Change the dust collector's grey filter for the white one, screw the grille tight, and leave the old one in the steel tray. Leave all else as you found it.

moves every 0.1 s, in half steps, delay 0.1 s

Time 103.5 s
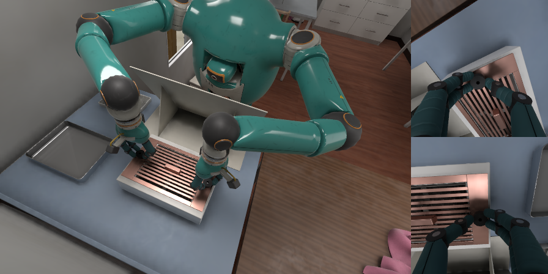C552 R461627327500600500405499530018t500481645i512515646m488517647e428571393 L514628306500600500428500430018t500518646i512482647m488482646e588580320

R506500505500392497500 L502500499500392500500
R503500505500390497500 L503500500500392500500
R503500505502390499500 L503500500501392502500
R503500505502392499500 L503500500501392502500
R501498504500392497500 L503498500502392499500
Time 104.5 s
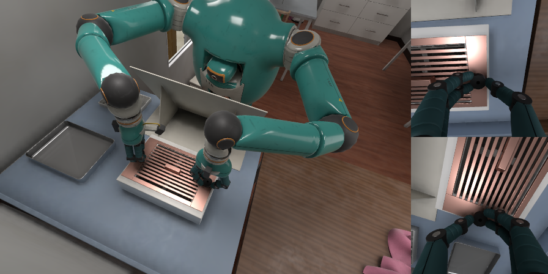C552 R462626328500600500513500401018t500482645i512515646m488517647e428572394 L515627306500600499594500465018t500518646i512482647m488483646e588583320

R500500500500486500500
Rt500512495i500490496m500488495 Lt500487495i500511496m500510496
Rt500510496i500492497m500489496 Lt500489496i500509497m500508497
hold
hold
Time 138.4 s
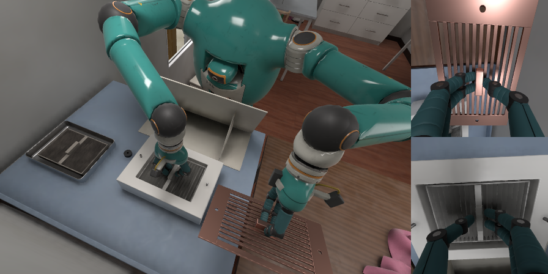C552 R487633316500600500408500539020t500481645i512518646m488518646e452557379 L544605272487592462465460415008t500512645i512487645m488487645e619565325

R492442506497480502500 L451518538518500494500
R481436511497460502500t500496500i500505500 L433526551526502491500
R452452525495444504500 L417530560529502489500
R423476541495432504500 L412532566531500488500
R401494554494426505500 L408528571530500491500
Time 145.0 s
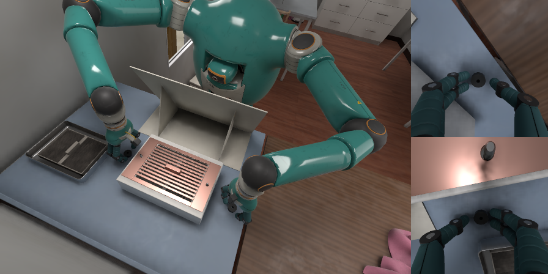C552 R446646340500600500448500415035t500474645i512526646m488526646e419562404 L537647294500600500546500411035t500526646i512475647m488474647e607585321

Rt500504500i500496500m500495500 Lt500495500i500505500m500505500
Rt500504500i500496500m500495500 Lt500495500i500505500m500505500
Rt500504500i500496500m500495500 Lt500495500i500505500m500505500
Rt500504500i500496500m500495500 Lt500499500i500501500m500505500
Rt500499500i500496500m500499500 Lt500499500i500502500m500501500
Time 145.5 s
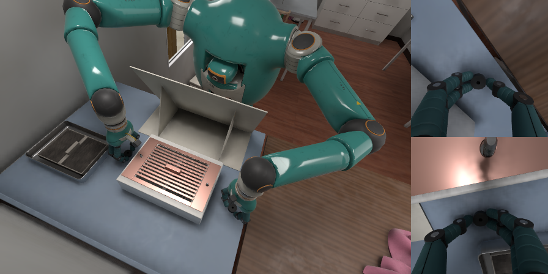C552 R446647340500600500448500415022t500480645i512520646m488519647e419563404 L537648294500600500546500411022t500520646i512481647m488481647e607585321

Rt500501500i500500501 Lt500493497i500506498m500504498
Rt500506498i500497499m500495498 Lt500487495i500510496m500507497
Rt500513495i500493497m500491497 Lt500483493i500513495m500511496
Rt500512496
Ri500493497 Lt500485494
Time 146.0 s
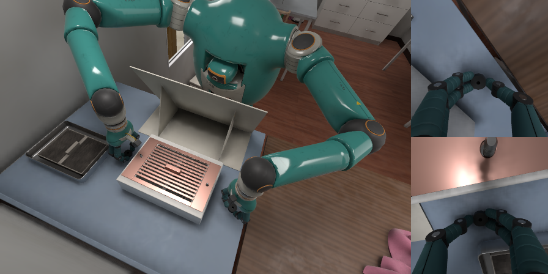C552 R446647340500600500448500415019t500482645i512518647m488517646e419563404 L537648294500600500546500411019t500518645i512482647m488483646e607585321

R500496500m500491497 L500496500500498500500
R500480500502496499500t500509497i500494498 L498478501500494500500t500488495i500511496m500508497
R502458499502488499500 L494456502500486500500t500490497i500509497m500506498
R511432492499468498500 L473436514500466500500
R524416482499450498500 L449422529500446500500
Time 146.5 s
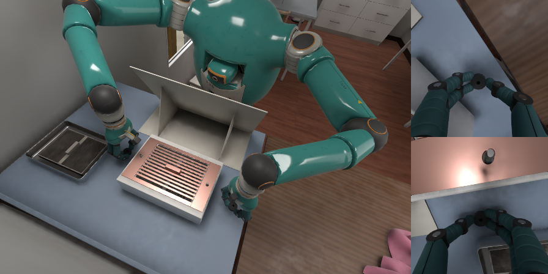C552 R446640340500600501454501411018t500483645i512517646m488517646e419559405 L536641295500600500553500415019t500518645i512482647m488483646e605582320

R545416467500442500500 L431420537500438497500t500489496
R562430456500442500500e544470456 L425428539502438499500t500488495i500510496m500508497
R558450458502448499500 L434448535500444500500t500486495i500511496m500509497
R544472468502458499500 L453470527500454500500t500485494i500513496m500510497
R526498481499468498500 L472496515500464500500
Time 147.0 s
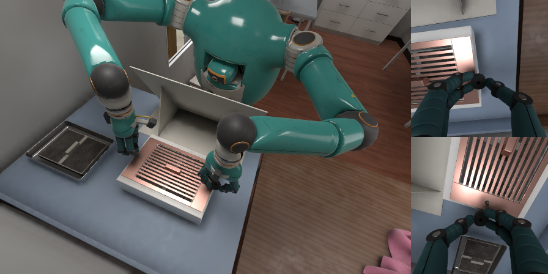C552 R459622330501600501503501400017t500483645i512516645m488517646e428554395 L518623304500600500589500455019t500518645i512482647m488483646e590576318

R513518491499476498500t500510497m500490497 L486516508500472500500t500488495i500511496m500508497
R505518496500486500500m500489497 L495518504t500490497i500509497m500506498
Rt500510496m500489496 L500508500500496500500
Rt500510496i500495499m500488496
L500500500t500489496
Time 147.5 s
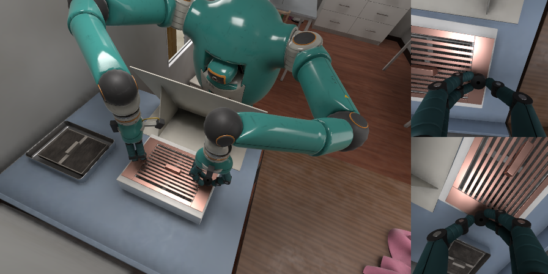C552 R462624328501600501519500402017t500483645i512516645m488518647e429555394 L515625306500600500596499471019t500518646i512482647m488483646e588578318

Rt500511496
Ri500494498
Ri500493498
Rt500509496i500495498m500489496
Rm500490496
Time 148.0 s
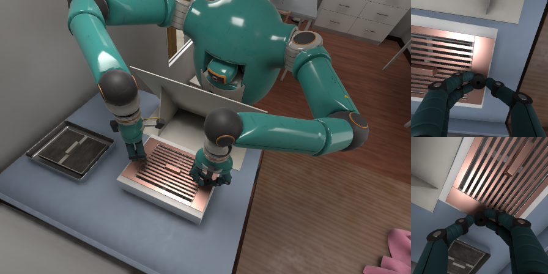C552 R462624329501600500519500402017t500483645i512517646m488518647e429555394 L515625306500600500596499471019t500518646i512482647m488483646e588578318

hold
R500502500t500509497 L502502499
R500504500 L502504499
R500506500 L500506500
R500506500 L500506500
R500508500 L500506500
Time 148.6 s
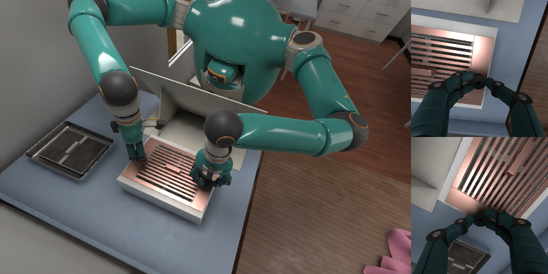C552 R462625329501600500518500402018t500482645i512516646m488517646e429556394 L515626306500600500596499471019t500518646i512482647m488483646e589578318

R500508500 L500508500
R500506500 L500508500
R500506500 L500506500
R500506500 L500504500
L500504500
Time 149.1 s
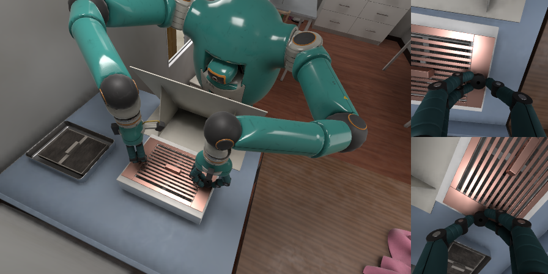C552 R461627328501600500519500402018t500482645i512516646m488517646e429557394 L515628306500600500596499471019t500518646i512482647m488483646e589579318

hold
Ri500495499
hold
L500500500
hold
R500500500498504501500 L500500500501504502500
R500500500498526501500 L500500500501526502500
R500500500500554503500 L500500500500554500500
R500500500501582502500 L500500500500582500500
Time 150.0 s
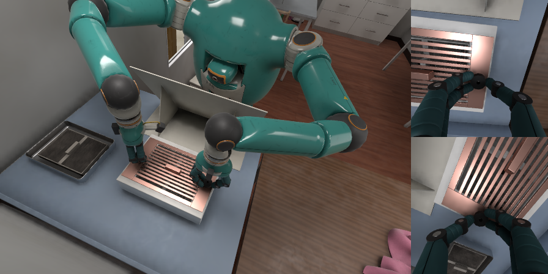C552 R462627328500600500504500400018t500482645i512517646m488517646e429557394 L515628306500600500590500457019t500518646i512482647m488483646e589579318

R500500500500602500500e504488499 L498500501500602500500
R500500500498610501500t500511496 L498500501498610501500
R500500500500612503500t500512495i500494498m500489496 L498500501498612501500i500510497m500507498
R500500500501614502500t500514494i500492497m500488496e509484496 L500500500498612501500t500487495i500512496m500508497
R500500500500612500500m500487496 L498500501500612500500t500486494i500513495m500509497e497494500
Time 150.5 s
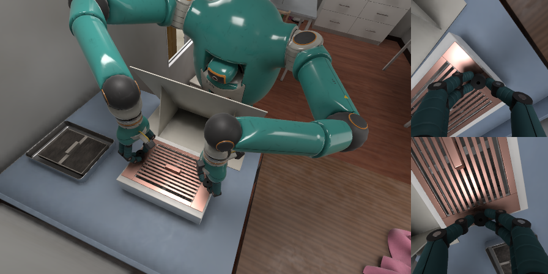C552 R462627328500600500427500432017t500483645i512517646m488517646e430554393 L515628306500600500526500403019t500518646i512482647m488483646e589578318

R498500501500612503500 L498500501498614501500t500485494m500510497
R498500501500614503500 L498500501498614501500
R498500501500614500500 L500500500498614501500
R498500501500612500500 L500500500497612500500
R498500501501612502500 L500500500498612501500
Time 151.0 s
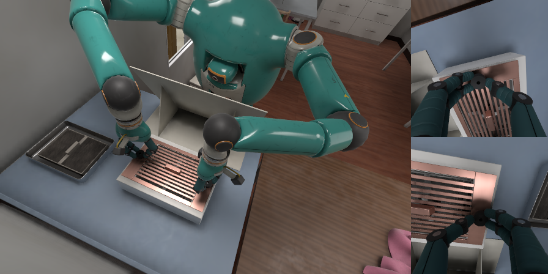C552 R462627327500600500409501541017t500483645i512516646m488517646e433550393 L515628306500600501421500438018t500518645i512482647m488484646e588577318

R498500501500612503500e509484499 L501500502498612501500
R498500501500612503500 L501500502498612501500
R498500501501612502500e510482500 L500500500498612501500
R498500501500612500500 L500500500498612501500
R498500501500612503500 L501500502498612501500
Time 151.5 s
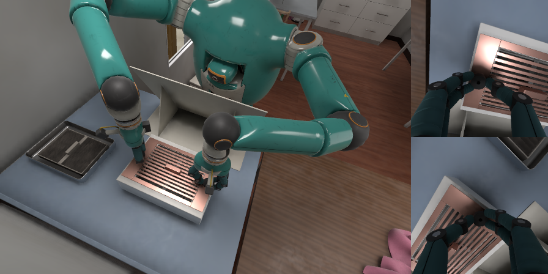C552 R461627327500600500491500600017t500482645i512516646m488517647e435546392 L515628306500600500408500538018t500518645i512482646m488484646e589577318

R498500501500612503500e516476498 L501500502500612500500
R498500501498614501500 L500500500500614500500
R500500503498614501500 L500500500498614501500
R498500501501612502500 L500500500498614501500
R498500501501612502500 L500500500500614500500
